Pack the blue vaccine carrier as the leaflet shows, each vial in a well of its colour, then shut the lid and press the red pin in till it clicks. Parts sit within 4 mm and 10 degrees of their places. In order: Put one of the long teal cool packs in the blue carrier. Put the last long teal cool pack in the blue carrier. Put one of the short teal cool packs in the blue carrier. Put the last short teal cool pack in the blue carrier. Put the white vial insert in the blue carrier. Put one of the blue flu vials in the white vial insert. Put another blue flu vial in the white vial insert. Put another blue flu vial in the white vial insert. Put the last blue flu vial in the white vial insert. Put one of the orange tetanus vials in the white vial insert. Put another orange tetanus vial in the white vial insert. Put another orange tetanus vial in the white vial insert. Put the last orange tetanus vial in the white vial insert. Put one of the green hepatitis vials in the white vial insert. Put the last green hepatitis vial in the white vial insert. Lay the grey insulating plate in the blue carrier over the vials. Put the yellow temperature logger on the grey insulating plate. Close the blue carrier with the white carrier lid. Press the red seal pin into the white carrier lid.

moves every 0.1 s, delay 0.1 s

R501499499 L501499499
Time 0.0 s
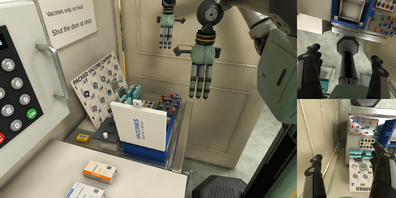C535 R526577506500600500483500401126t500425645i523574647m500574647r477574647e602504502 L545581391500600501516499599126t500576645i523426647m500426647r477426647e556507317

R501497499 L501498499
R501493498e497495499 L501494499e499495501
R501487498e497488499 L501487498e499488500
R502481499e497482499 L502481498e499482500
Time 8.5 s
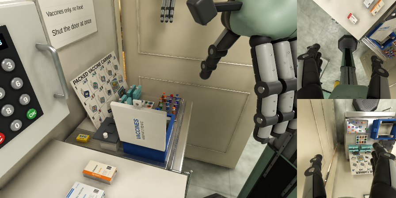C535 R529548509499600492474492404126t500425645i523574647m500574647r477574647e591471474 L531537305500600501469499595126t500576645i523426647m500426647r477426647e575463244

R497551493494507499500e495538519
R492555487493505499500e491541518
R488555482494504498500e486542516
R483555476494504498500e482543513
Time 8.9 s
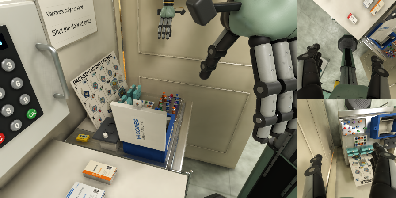C535 R527572506500598482465483408126t500425645i523574647m500574647r477574647e590488482 L531537305500600501469499595126t500576645i523426647m500426647r477426647e575463244

R477553471495502498500e476542509
R473547467497500498500e473541506
R469542463498500498500e469537502
R465536460499499499500e464531497
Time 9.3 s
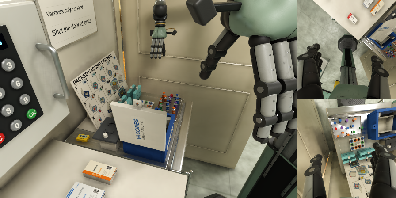C535 R517596495503596474461477411126t500425645i523574647m500574647r477574647e580506487 L531537305500600501469499595126t500576645i523426647m500426647r477426647e575463244

R465529460501498499500e463527494
R462521460503497500500e462520491
R462515462504496501500e461515489
R463509465504496502500e464511487
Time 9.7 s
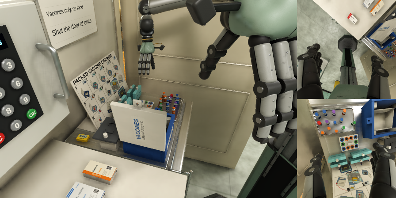C535 R500610477506597475463479409126t500425645i523574647m500574647r477574647e565518485 L531537305500600501469499595126t500576645i523426647m500426647r477426647e575463244

R464502468505497503500e467507486
R467498472506498503500e469501486 Le497500501
R469494476506498503500e471498486
R469490479507497504500e473496484
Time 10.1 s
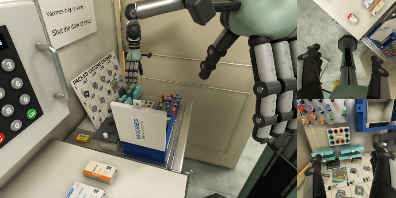C535 R484613464505598482468485406126t500425645i523574647m500574647r477574647e551521479 L531537305500600501469499595126t500576645i523426647m500426647r477426647e575463244

R474490482506498504500e478494487
R482492487505499503500e483494489
R486491491504499503500e487495493
R491493494503499502500e490496493
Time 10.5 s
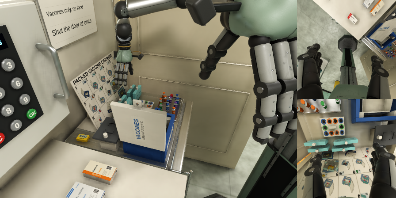C535 R472609457500600491471491405126t500425645i523574647m500574647r477574647e541519474 L531537305500600501469499595126t500576645i523426647m500426647r477426647e575463244

R496496496
R500498498501500501500
hold
hold
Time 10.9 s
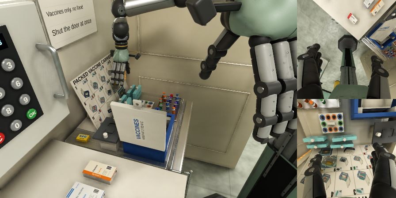C535 R469608455499600494472494404126t500425645i523574647m500574647r477574647e539518472 L531537305500600501469499595126t500576645i523426647m500426647r477426647e575463244

hold
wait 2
R503498499
hold
R502498499
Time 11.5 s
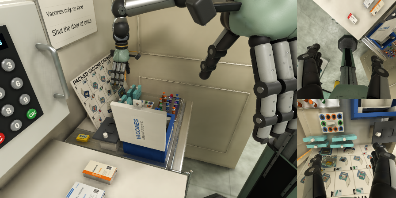C535 R469608455498600494472494404126t500425645i523574647m500574647r477574647e539518473 L531537305500600501469499595126t500576645i523426647m500426647r477426647e575463244

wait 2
Ri500502499r500502499
Ri500510496r500510496
R502498499i500517491r500517491
Ri500515492r500515492
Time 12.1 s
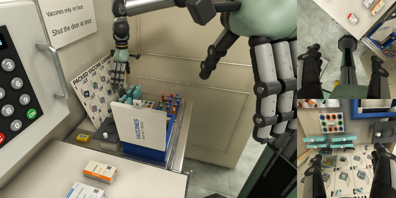C535 R469608455498600494472494404126t500425645i523580644m500574647r477580644e540518473 L531537305500600501469499595126t500576645i523426647m500426647r477426647e575463244

Ri500516490r500516490
Ri500515489r500515489
hold
hold
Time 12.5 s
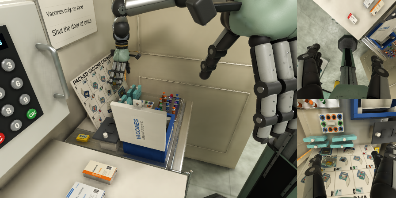C535 R469607455498600494472494404126t500424645i523600632m500574647r477600632e540518473 L531537305500600501469499595126t500576645i523426647m500426647r477426647e575463244

hold
R502502499t500504500m500497500
R502508499t500507500m500493500
R502525499499499500500t500509500m500491500
R503542499t500510500m500490500
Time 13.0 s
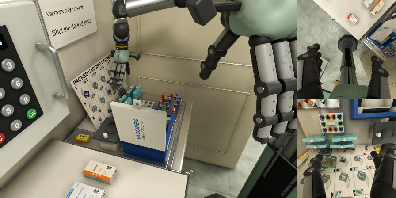C535 R469609455498600494472494404124t500428645i523601631m500570647r477601631e539518473 L531537305500600501469499595126t500576645i523426647m500426647r477426647e575463244

R503551499500499500500t500509500m500490500
R503550499t500508500m500489500
R503539499499499501500t500506499m500489499
R503525499t500506499m500489499
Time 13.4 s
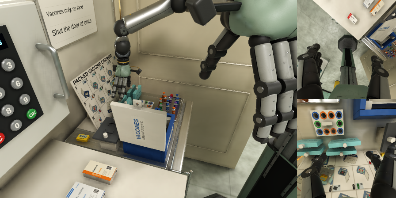C535 R470630455499600494474494404100t500439646i523601631m500557647r477601631e535524470 L531537305500600501469499595126t500576645i523426647m500426647r477426647e575463244

R503510499t500507500m500489500
Rt500508500m500489501
Rt500508500m500489500
Rt500509500m500489500
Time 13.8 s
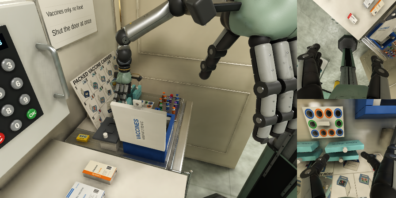C535 R470637455498600493475493404080t500446645i523601631m500544647r477601631e534526469 L531537305500600501469499595126t500576645i523426647m500426647r477426647e575463244

Rt500509500m500489500
R501499499t500509500m500488500
R501499499t500509500m500488500
R501499499t500509500m500495500
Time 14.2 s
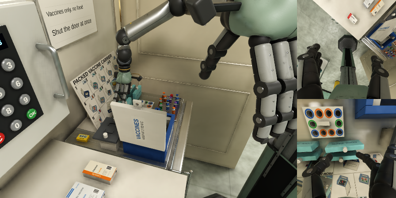C535 R470637455498600493475493404057t500455645i523601631m500530647r477601631e535526469 L531537305500600501469499595126t500576645i523426647m500426647r477426647e575463244

Rt500510500m500495500
Rt500511500m500496500
Rt500512500m500497500
Rt500506500
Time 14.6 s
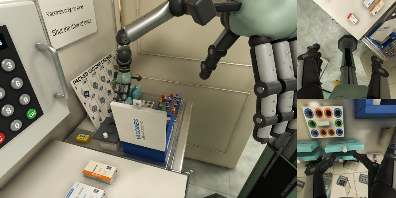C535 R470637455498600493475493404039t500466645i523601631m500523647r477601631e534526469 L531537305500600501469499595126t500576645i523426647m500426647r477426647e575463244

Rt500509497i500500499m500486495r500500499
Rt500503500i500502498m500499500r500502498
Rt500504500
Rt500507498i500502498m500494498r500502498
